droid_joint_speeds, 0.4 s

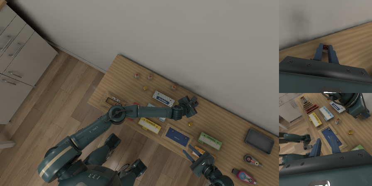R joints 43 40 -14 99 -85 97 -44, 477 -190 127, 8 76 -65, 99 -11 0, 29. L joints 80 -5 -88 42 -131 42 44, 723 -73 31, 73 -25 -63, -33 -95 0, 18. Torso joints 291. Base. Camera 379 63 1014, 15 14 -98, 69 -72 0

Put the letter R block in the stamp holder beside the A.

[0.00, 0.00, 0.00, 0.00, 0.00, 0.00, 0.00, 0.74, 0.20, 0.57, 0.11, 0.87, 0.27, 0.21, -0.24, 0.91, 0.001, 0.000, 0.000, 0.000]
